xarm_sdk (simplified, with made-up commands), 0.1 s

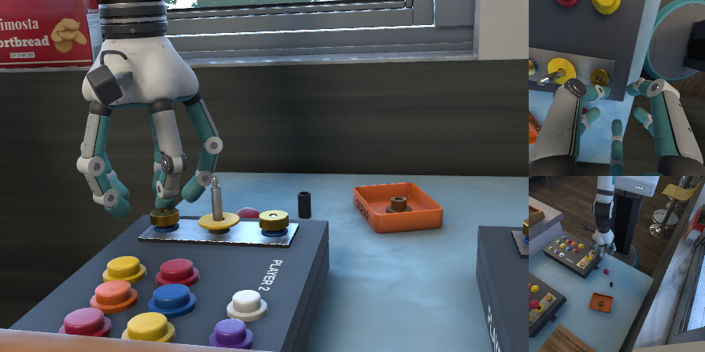R 495 50 872, 0 -1 -100, -53 85 0, 54, tips 0 -32 145, 35 -11 146, 22 30 147, -21 30 147, -35 -11 146. Base. Camera 619 -515 1050, -2 96 -28, 100 1 -5
arm.set_servo_cartesian([495.5, 50.0, 872.4, -179.8, -0.4, -148.0])
arm.set_gripper_position(291)
arm.move_thumb(0.0, -32.0, 144.8)
arm.move_index(34.9, -10.9, 146.5)
arm.move_middle(21.5, 29.6, 146.5)
arm.move_ring(-21.4, 29.6, 146.9)
arm.move_little(-34.7, -11.2, 146.5)
base.move(0.0, 0.0, 0.0)

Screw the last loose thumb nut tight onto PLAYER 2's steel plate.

arm.set_servo_cartesian([498.4, 48.6, 871.3, -179.9, -0.1, -147.7])
arm.set_gripper_position(339)
arm.move_thumb(0.0, -45.4, 148.5)
arm.move_index(34.7, -11.0, 146.5)
arm.move_middle(21.6, 29.7, 146.5)
arm.move_ring(-21.3, 29.7, 146.8)
arm.move_little(-35.1, -11.4, 146.2)
base.move(0.0, -0.1, 0.0)
